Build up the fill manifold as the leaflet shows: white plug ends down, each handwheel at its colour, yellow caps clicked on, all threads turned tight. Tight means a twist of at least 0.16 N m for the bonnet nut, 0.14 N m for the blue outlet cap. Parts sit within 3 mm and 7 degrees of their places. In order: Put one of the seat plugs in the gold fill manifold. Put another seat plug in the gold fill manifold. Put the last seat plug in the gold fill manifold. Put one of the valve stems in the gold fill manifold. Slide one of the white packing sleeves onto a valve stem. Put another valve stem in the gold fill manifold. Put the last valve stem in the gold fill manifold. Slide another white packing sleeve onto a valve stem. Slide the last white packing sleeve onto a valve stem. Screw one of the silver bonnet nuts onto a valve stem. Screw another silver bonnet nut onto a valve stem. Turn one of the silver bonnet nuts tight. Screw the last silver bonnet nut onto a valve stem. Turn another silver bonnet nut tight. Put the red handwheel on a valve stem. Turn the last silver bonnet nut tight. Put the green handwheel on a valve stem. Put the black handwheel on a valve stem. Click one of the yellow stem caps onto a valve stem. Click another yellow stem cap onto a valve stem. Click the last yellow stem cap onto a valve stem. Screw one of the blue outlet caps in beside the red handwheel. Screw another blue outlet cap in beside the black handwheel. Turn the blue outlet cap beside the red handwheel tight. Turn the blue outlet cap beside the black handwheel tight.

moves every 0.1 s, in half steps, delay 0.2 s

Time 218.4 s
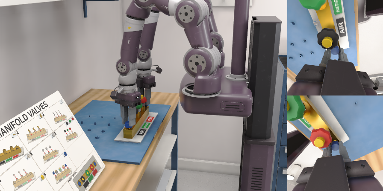C517 R497631633500600500431499572027e521508631 L482632572500600500570500428027e504509560

R502498499500406500500 L502498499500406500500
R502500499500384500500 L502498499500382500500
R502500499500378500500 L502498499500378500500
R502498499500380500500 L502500499500380500500
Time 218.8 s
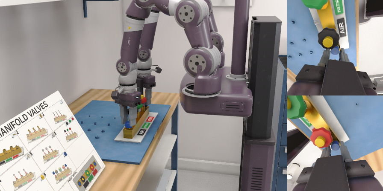C517 R497631633500600500416500554033e521508632 L482632572500600500584500446032e504509560

R502498499500388500500 L502500499500388500500
R502498499500428500500 L502498499500430500500
R502498499500482500490 L502498499500482500491
R502498499501546502500 L502498499500546500500
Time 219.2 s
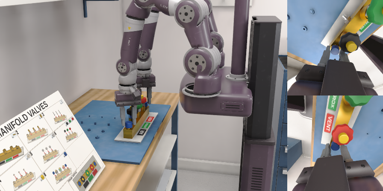C517 R497631633500600500405500470033e521508632 L482632572500600500595500531032e504509560

R502498499501596502500 L502500499500596500500
R502498499500616500500 L500500500500616500500
R502498499500620500500 L500498500500620500500
R502498499500622500495 L502498499501622502495
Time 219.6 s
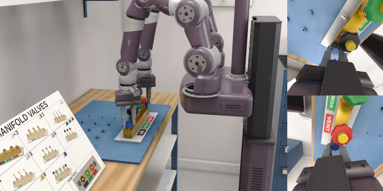C517 R497631633499600500402499483027e521508631 L482632571500600500598500518027e504509560

R502498499498614501500 L502498499501612502500
R502498499498572501500 L502498499500572500500
R502498499500518500510 L502498499500518500510
R502498499500454500506 L502498499500454500506
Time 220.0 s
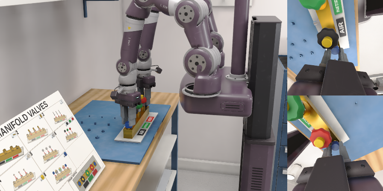C517 R497631633500600500431500573027e521508632 L482632572499600500570501428027e504509560

R502498499500404500500 L502498499500406500500
R502498499500384500500 L502500499500384500500
R502500499500380500500 L502500499500378500500
R502500499500378500500 L502498499500378500500
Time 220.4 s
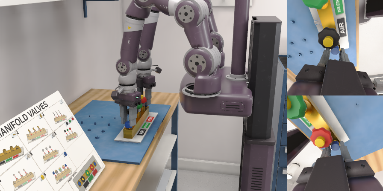C517 R497631633500600500422500563033e521508632 L482632572500600500578500438033e504509560

R504498499500386500500 L502498499500388500500
R502498499501428502500 L502498499500430500500
R502498499501484502490 L502500499500482500490
R502498499500546500500 L502500499500546500500
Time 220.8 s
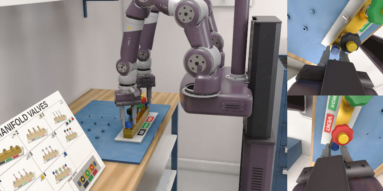C517 R497631633500600500405500470033e521509632 L481632572499600500595500531033e504509560

R502498499500594500500 L502498499500596500500
R502498499500616500500 L500498500500616500500
R502498499500622500495 L500498500501620502500
R502498499500622500500 L502498499501622502494
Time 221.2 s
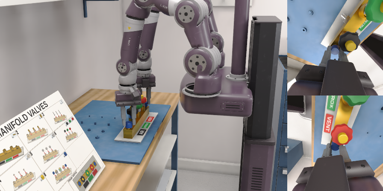C517 R497631633500600500400500493027e521509632 L482632571500600500600500507027e504509560

R502498499500612500500 L502498499500612500500
R502498499500572500500 L502498499500572500500
R502498499500518500510 L502498499501518502510
R502498499500454500505 L502498499500454500505
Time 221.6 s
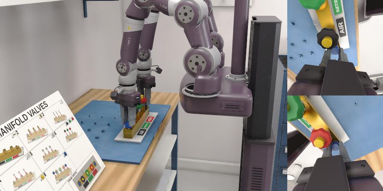C517 R497632633500600500431499573027e521509631 L482632572500600500569500428027e504509560

R502498499500404500500 L502498499500404500500
R502498499500384500500 L502498499500384500500
R502498499500380500500 L502498499500380500500
R502500499500378500500 L502500499500378500500
